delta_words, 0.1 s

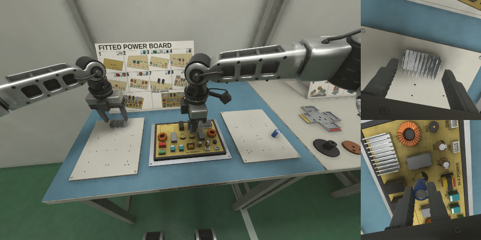R 45 351 309, 0 100 0, 10 0 -99, 20. L -266 379 378, 0 100 0, 100 0 10, 68. Base. Head -2 46. Camera 430, 0 72 70, 100 0 0

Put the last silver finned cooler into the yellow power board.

R right 1 down 2 tipaway 0 close 20 L down 2 B500500500
